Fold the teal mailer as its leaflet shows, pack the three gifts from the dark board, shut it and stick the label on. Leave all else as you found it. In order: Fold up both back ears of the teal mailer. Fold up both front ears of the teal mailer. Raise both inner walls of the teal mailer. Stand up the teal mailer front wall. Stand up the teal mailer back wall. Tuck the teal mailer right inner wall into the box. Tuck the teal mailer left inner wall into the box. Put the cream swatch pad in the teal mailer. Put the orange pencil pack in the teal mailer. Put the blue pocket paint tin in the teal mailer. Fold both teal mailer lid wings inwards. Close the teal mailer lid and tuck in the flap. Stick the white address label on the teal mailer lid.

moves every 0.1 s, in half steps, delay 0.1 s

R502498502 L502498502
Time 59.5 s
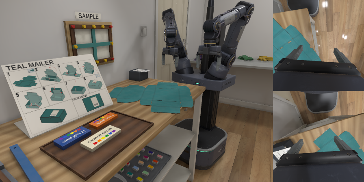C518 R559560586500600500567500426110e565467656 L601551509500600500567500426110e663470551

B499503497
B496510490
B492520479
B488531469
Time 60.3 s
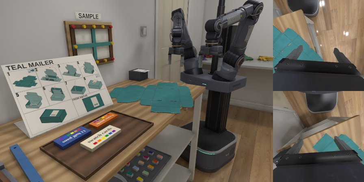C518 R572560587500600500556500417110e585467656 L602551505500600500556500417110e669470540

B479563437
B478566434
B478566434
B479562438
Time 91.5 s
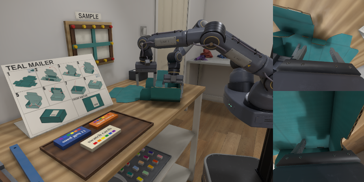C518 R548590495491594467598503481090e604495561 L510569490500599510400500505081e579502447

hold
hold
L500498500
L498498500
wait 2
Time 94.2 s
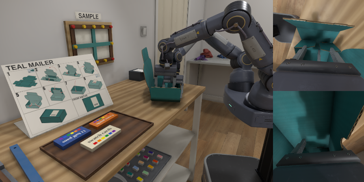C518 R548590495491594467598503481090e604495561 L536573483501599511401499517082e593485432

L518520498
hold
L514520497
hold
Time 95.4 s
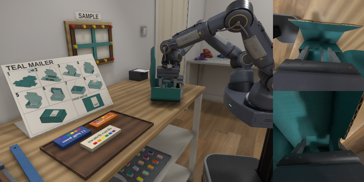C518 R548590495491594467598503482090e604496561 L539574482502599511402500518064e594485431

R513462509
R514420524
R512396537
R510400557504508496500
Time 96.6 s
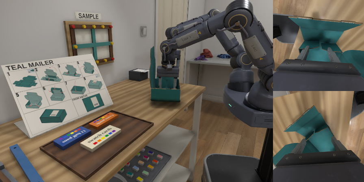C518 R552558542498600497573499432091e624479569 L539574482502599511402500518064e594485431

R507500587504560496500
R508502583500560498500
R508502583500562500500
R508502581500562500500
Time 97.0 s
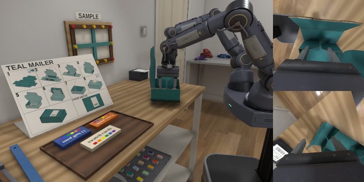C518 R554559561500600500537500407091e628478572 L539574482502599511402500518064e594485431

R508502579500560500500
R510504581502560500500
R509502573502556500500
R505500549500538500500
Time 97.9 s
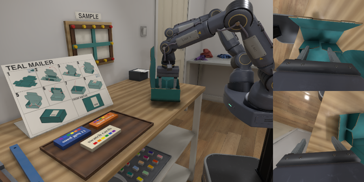C518 R556560582500600500482500402091e631478575 L539574483502599511402500518064e594485431

R497522490500498500476
R494546481
R490558479
R492552477
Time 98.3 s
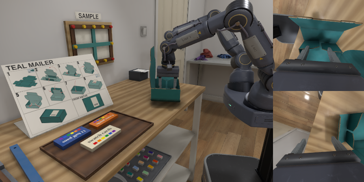C518 R555566580500600500483500402091e629479575 L539574483502599510402500518064e594485431

R492520463
R493488449
R492468443
R492464445
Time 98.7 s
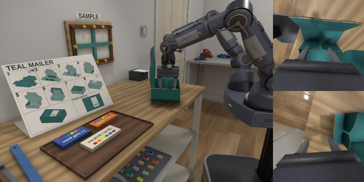C518 R553569572500600500483500402067e625480573 L539574483502599510402500518064e594485431

R491468447
R494470445
R494476443
R492482441
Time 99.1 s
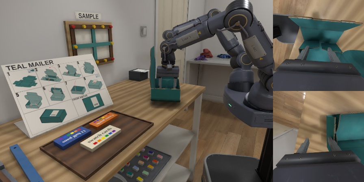C518 R551562560500600500483500402067e625479569 L539574482502599510402500518064e594485431

R492490441
R492498443
R492512445
R493524449
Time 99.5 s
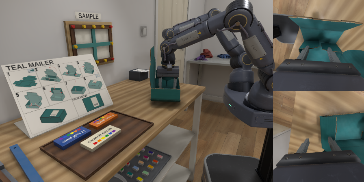C518 R549561548500600500483500402066e622479564 L539574482502599511402500518064e594485431

R495534453
R496540459
R497546470
R498548482
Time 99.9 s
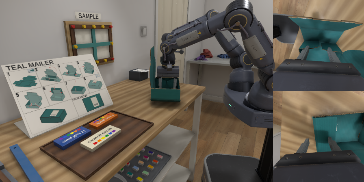C518 R547569539500600500483500402067e618481560 L539574483502599511402500518064e594485431

R501548492
R502548504
R505548513
R504548517
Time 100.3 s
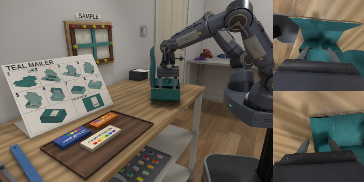C518 R547579538500600500483500402067e614484559 L539574483502599511402500518064e594485431

R504544517
R505536515502498500500
R503520510
hold
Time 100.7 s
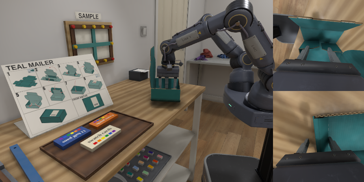C518 R547587541500600500483500401067e611486560 L539574483502599511402500518064e594485431

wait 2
R502498500500500500460
R502498500500500500460
R502500500500500500460
hold
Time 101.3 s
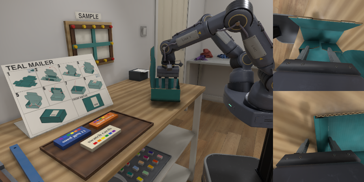C518 R547587541500600500483500401066e611487560 L539574483502599511402500518064e594485431

R502498502500500500460
R502498504502500500460
R501500512502502500468
hold
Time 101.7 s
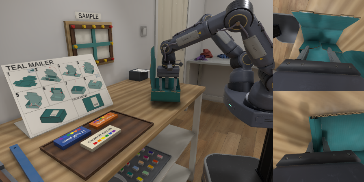C518 R547587541500600499483499401016e611487560 L539574483502599511402500518064e594485431

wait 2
R500502498500498500497
hold
R500506498
R500510498
R500514498
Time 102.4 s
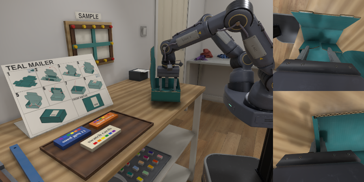C518 R548587541500600500483500401009e611487560 L539574483502599511402500518064e594485431

R500518498500500500507
R500522498
R500522498500500500507
hold
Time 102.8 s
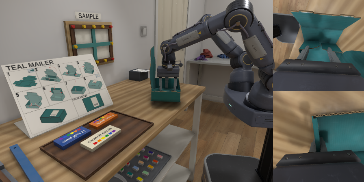C518 R547588541500600500483500401010e611487560 L539574483502599511402500518064e594485431

hold
hold
hold
L502482496498496502500
L503454494496490502500
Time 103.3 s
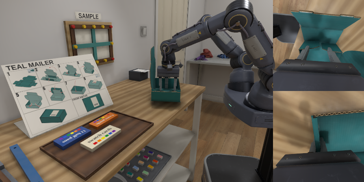C518 R547589542500600500483500401010e610487560 L539574483502599511402500518064e594485431

L502440496494472501500
L504448496492456501500
L507460493490444499500
L505468488490442499500
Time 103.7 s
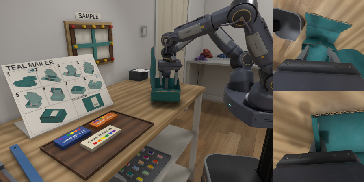C518 R547589541500600500483500401010e610487560 L540564482500600507400501498064e599481432

L500474476490440499500
L496482463494440499500
L489492447496440500500
L485500432498440500500
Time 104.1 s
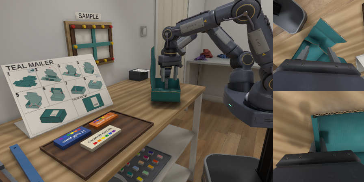C518 R547589541500600500483500401010e610487560 L540559477500600501410500456064e602477434

L481502426500438500500
L481502426500438500500
L479502426500438500500
L481504428500442500500
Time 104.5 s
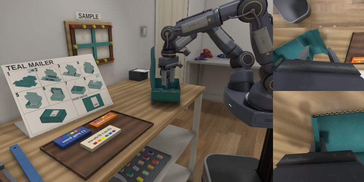C518 R547589541500600500483500401010e610487560 L536559462500600500439500421064e604477431

L482504424500438500500
L483502430500442500500
L490500457500464500500
hold
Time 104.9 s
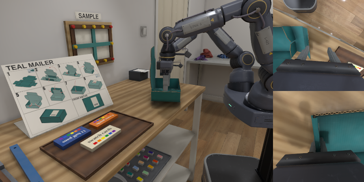C518 R547589541500600500483500401010e610487560 L531560447500600500478500402064e604477428

hold
hold
hold
hold
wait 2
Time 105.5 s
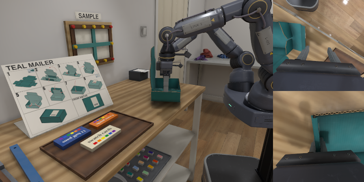C518 R547589541500600500483500401010e610487560 L531560445500600500483500401064e604477428

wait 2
L504528500
L504558498500498500500
L504572496
L504564502e478518496
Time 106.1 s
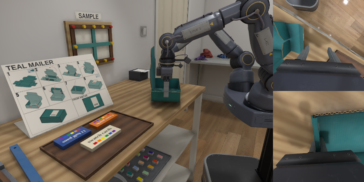C518 R547589541500600500483500401010e610487560 L531568445500600500484500401064e602478428

L506528523
L510492543
L511466553
L511460553500498500503
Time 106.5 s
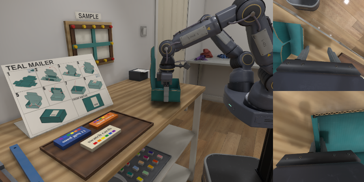C518 R547589541500600500483500401010e610487560 L532572450500600500484500401064e600480429

L509464549500498500503
L509466551500500500503
L509470551500500500503
L509474553
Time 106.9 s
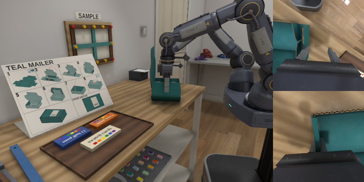C518 R547589541500600500483500401010e610487560 L534564461500600500485500401067e602478433

L509480553
L510484555
L510492557
L510502555
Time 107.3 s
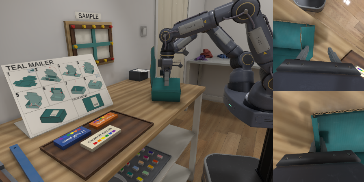C518 R547589541500600500483500402010e610487560 L536561473500600500485500401067e602477438

L511514553
L509524549
L507536545
L506540537
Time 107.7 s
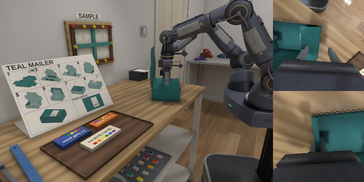C518 R547589541500600500483500402010e610487560 L538565484500600500485500401067e600479443

L505546527
L504546517
L503546506
L502548496
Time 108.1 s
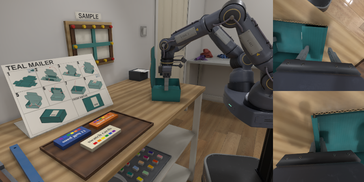C518 R547589541500600500483500401010e610487560 L538574489500600500485500401067e597481448

L499548488
L500544484
L500540482
L500536484
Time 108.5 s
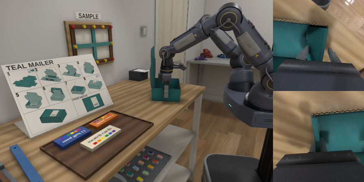C518 R547589541500600500483500401010e610487560 L538584487500600500485500401067e594484448

L499520490
hold
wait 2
L502500498500500500460
L502500498500500500460
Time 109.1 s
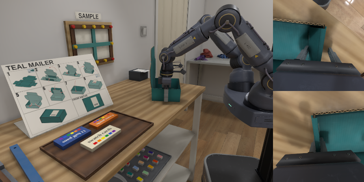C518 R547589541500600500483500401010e610487560 L538587485500600500485500401067e592486448

L502500498500500500460
L500498500500500502460
L500498498500500502460
L501498494498500500464
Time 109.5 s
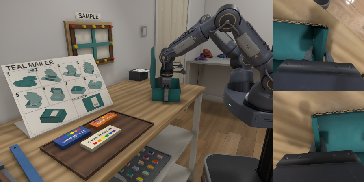C518 R547589541500600500483500401010e610487560 L538588486500600501485501401030e592486448

hold
hold
R504506500
hold
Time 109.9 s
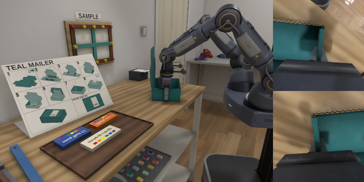C518 R547590541500600500483500401010e610488560 L538587484500600500484500401009e592485447

hold
L502500504500500500497
L502502504
L502504504
L502508504
L502512504
L502516504502498500507
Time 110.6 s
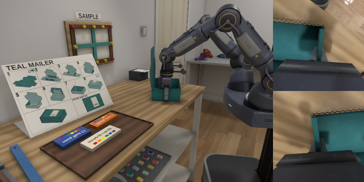C518 R547590541500600500483500401010e610488560 L538587484500600499484499401009e592485448

L502520504
L502522504500498500507
hold
hold
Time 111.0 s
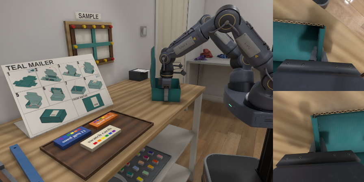C518 R547590541500600500483500401010e610488560 L538589484499600499484499401010e592486448

hold
hold
R502498500 L502498500500500500500
hold
hold
